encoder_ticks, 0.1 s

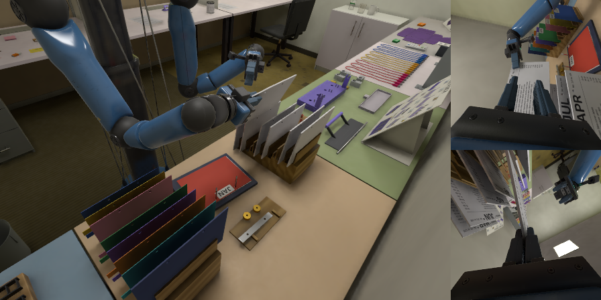R joints -15 27 102 73 -90 -29, 514 121 303, -8 97 -23, -94 1 34, 8. L joints 54 -6 130 101 -106 36, 375 263 270, 58 -82 0, 0 0 -100, 32. Torso joints 675. Base. Camera 869 -364 656, -50 53 -68, 70 72 5
1878,2354,3211,2882,1019,1717,8,2664,1980,3527,3196,846,2452,32,675,0,0,2048

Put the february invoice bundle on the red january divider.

1916,2360,3191,2926,997,1797,0,2664,1980,3527,3196,846,2452,32,675,0,0,2048
